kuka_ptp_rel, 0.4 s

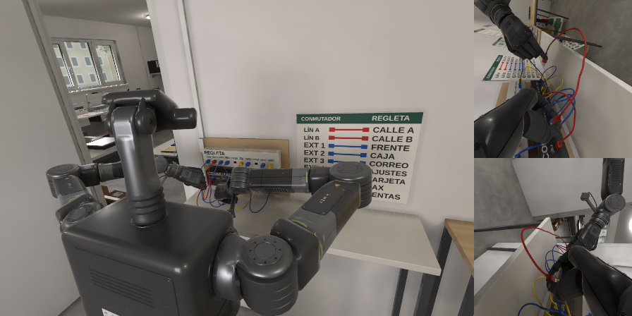R joints 100 26 -95 119 49 -51 6, 458 59 963, 64 0 -77, 0 100 0, 1, tips 12 36 123, 17 59 125, 7 45 63, -10 44 56, -22 41 51. L joints 109 68 -108 109 106 -31 -72, 535 238 965, 67 0 -75, 0 100 0, 2, tips 16 -35 124, 16 -59 125, 7 -45 63, -10 -43 56, -22 -42 51. Torso joints 246. Base. Camera -258 -326 1456, 84 40 -36, 39 -91 -10

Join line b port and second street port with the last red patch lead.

R: PTP_REL {A1 0.03, A2 -0.39, A3 0.03, A4 -0.21, A5 -0.05, A6 -0.15, A7 0.13}
R: GRIP(0.0)
R: SET_thumb({thumb_x -1.8, thumb_y -16.6, thumb_z 8.8})
R: SET_index({index_x -3.4, index_y 17.7, index_z 10.7})
R: SET_middle({middle_x 0.0, middle_y 0.0, middle_z -1.1})
R: SET_little({little_x -0.4, little_y 1.0, little_z -1.3})
L: PTP_REL {A1 -5.95, A2 -8.47, A3 2.33, A4 -13.44, A5 8.37, A6 1.11, A7 -10.53}
L: GRIP(0.0)
L: SET_thumb({thumb_x -0.2, thumb_y 0.2, thumb_z 0.3})
L: SET_index({index_x 0.3, index_y 2.1, index_z -0.2})
